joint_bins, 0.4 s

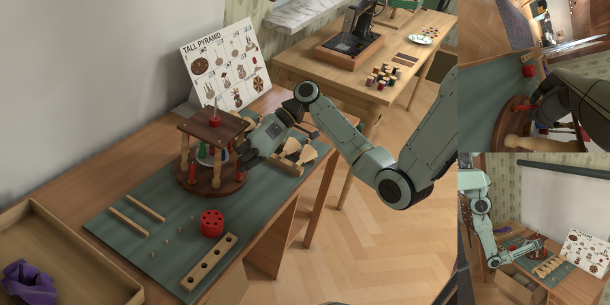R joints 16 2 103 55 -97 -121, 523 65 94, 52 25 -82, -28 95 11, 3, tips 17 41 148, 24 72 150, 8 54 76, -14 52 68. Torso joints 703. Base. Camera 30 777 821, 48 -62 -62, -75 -66 8

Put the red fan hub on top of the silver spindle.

129 128 132 129 125 130 26 129 126 129 126 130 129 128 127 136 128 126 134 128 128 128 128
